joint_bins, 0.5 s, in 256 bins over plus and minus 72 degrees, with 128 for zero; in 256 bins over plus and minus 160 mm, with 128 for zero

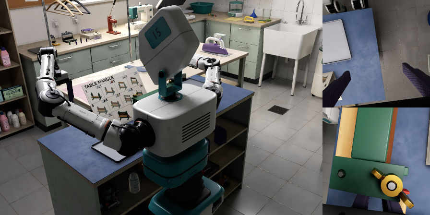R joints 107 57 -114 56 -68 97 -92, 486 -487 103, -15 17 -97, 99 0 -15, 21. L joints 118 33 -96 64 108 -109 33, 538 255 289, 0 0 -100, 0 100 0, 128. Torso joints 395. Base. Camera -726 835 922, 64 -63 -44, -71 -71 -2

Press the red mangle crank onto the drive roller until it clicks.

128 128 128 129 128 128 129 0 128 128 128 128 128 128 128 255 128 128 128 128
